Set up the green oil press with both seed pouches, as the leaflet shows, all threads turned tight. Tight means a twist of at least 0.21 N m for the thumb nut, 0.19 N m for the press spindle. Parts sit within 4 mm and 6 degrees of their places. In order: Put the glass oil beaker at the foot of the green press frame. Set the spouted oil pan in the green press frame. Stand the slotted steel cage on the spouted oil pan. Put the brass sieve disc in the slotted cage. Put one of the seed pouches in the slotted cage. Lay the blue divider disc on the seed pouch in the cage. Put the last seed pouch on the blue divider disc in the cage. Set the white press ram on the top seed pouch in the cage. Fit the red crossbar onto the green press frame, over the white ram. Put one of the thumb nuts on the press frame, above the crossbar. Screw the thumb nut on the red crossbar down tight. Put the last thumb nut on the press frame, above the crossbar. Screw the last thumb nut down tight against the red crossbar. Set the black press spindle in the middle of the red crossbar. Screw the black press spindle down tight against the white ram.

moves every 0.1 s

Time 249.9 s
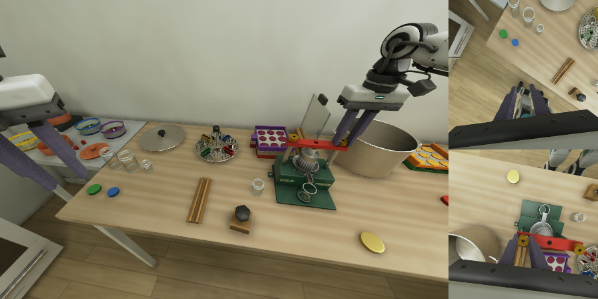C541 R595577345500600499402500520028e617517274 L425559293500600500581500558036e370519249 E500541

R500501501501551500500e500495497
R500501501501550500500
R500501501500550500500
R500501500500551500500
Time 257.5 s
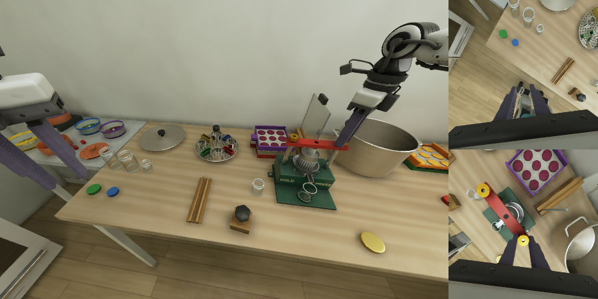C541 R595577345500600500580500560029e615511272 L425559293500600500581500558036e370519249 E500541

hold
hold
R500500500500500500510
R500500500500500500508
hold
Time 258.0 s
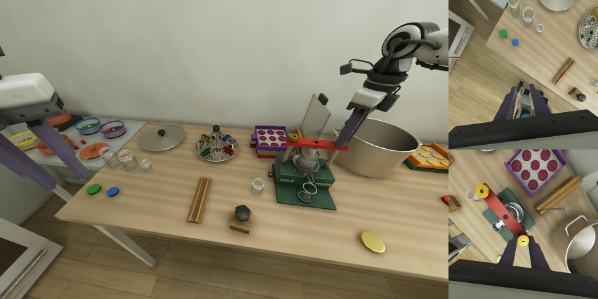C541 R595577345500600500581500559029e615511272 L425559293500600500581500558036e370519249 E500541

hold
hold
hold
R500500500500489500500
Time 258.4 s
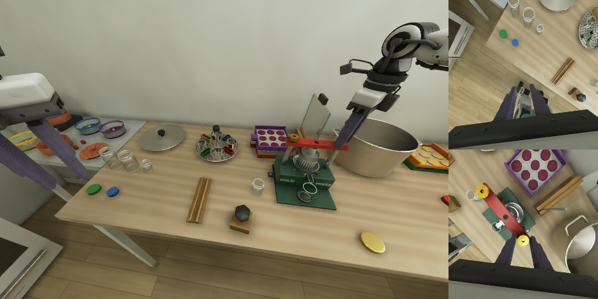C541 R595577345500600500580500561037e615511272 L425559293500600500581500558036e370519249 E500541

R500500500500470500500
R500500500500456500500
R500500501500452500500
R500501500500452500500
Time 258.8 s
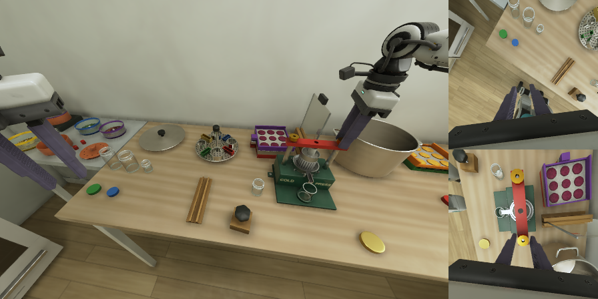C541 R595577345500600500527500596037e616513273 L425559293500600500581500558036e370519249 E500541

R500500500500452500500e501501500
R500500500500463500500
R500500500500482500500
hold
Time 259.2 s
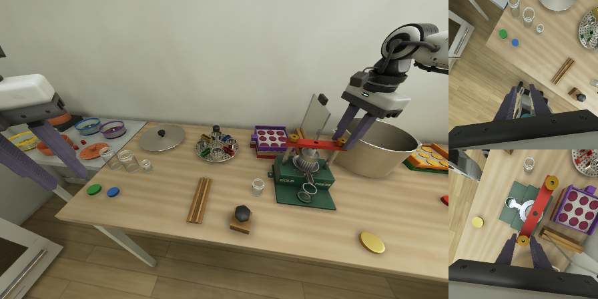C541 R595577345500600500483500599037e616514273 L425559293500600500581500558036e370519249 E500541

hold
R500500500500501500483
hold
hold
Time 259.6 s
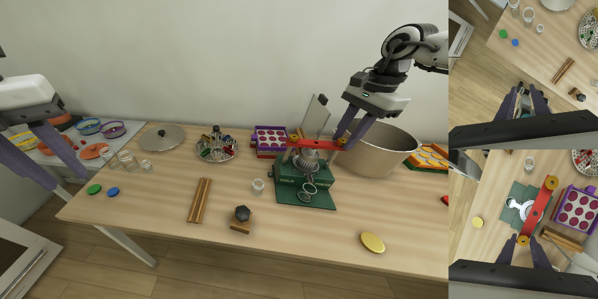C541 R595577345500600500484500599037e616514273 L425559293500600500581500558036e370519249 E500541

hold
hold
hold
R500500500500509500500
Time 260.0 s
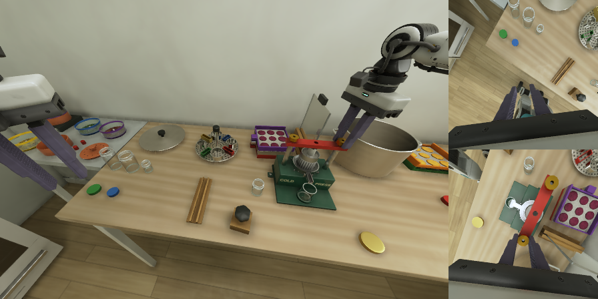C541 R595577345500600500486500599029e616514273 L425559293500600500581500558036e370519249 E500541

R500500500500524500500
R500500500500527500500
R500500500500514500500
hold
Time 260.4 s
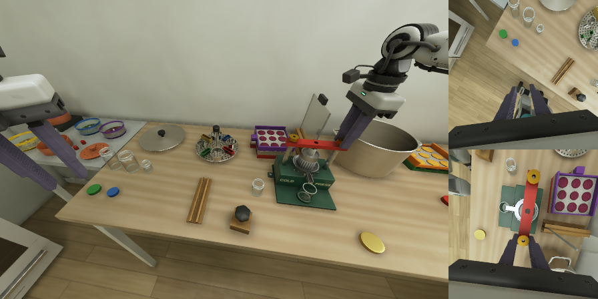C541 R595577345500600500512500599029e616514273 L425559293500600500581500558036e370519249 E500541

hold
R500500500500501500511
hold
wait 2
R500500500500501500500
